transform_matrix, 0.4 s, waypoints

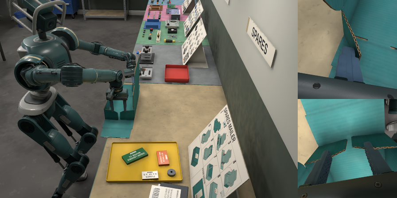R 436 -140 82, 3 0 -100, -100 0 -3, 58. L 488 180 46, 23 -73 -64, -97 -18 -15, 0. Base. Camera 691 -1364 944, -6 84 -54, 100 7 0
right matrix: 0.000 -1.000 0.027 0.436 -1.000 0.000 0.002 -0.140 -0.002 -0.027 -1.000 0.082; gripper: 0.058
left matrix: 0.005 -0.973 0.230 0.488 -0.659 -0.176 -0.731 0.180 0.752 -0.148 -0.642 0.046; gripper: 0.000
base: 0.000 0.000 0.000

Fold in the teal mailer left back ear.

right matrix: -0.001 -1.000 0.015 0.435 -1.000 0.001 -0.003 -0.142 0.003 -0.015 -1.000 0.073; gripper: 0.060
left matrix: 0.001 -0.939 0.344 0.457 -0.808 -0.204 -0.553 0.111 0.590 -0.277 -0.759 0.047
